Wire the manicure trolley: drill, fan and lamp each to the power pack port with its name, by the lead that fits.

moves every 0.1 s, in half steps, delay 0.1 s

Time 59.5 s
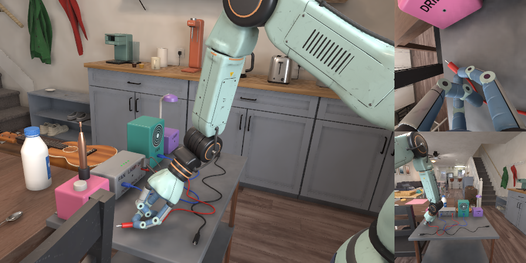C520 R475613398440574471567567532012t500528602i507499644m493499643e531484392

hold
hold
hold
hold
R500492500499508497500
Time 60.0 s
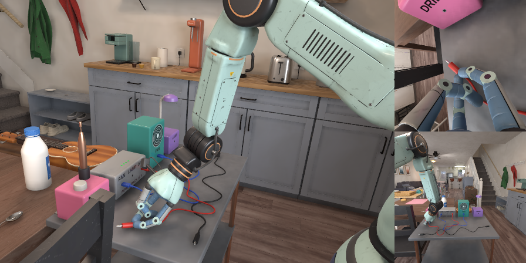C520 R475612398440574471567567532012t500528602i507500644m493500644e531484392

R500484500499514497500
R499476497500522496500
R498472499500528493500
R497472498500530493500
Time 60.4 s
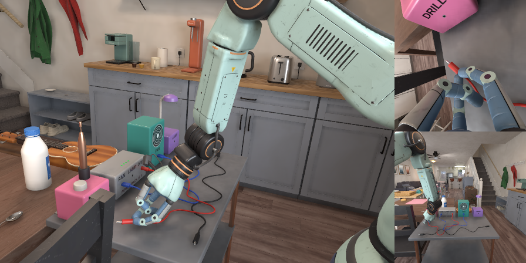C520 R475609398439576478572565525012t500528602i507500644m493500644e532480389

R493474500500532493500
R488480500500532493500
R486484501498532492500
R482490503497532494500
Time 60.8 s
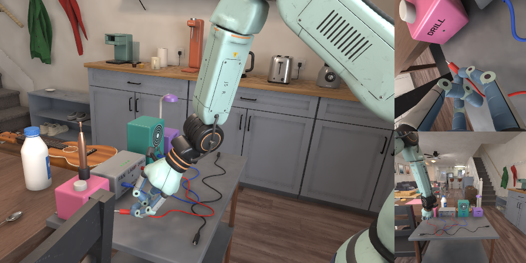C520 R473604399439579492579561506012t500528602i507500644m493500644e533473382

R479494504496532495500
R478500506496530495500
R475504507496530495500
R475508507496526495500
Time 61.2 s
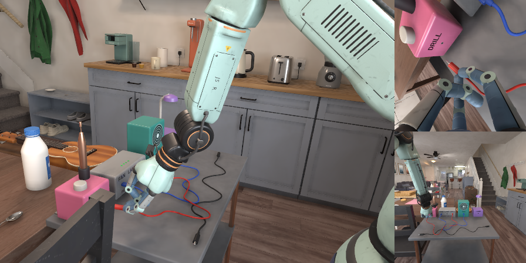C520 R469603400442582503580558485012t500528602i507500644m493500644e532472377

R480508507497520498500
R485506505498514499500
R492504502498508499500
R495502501
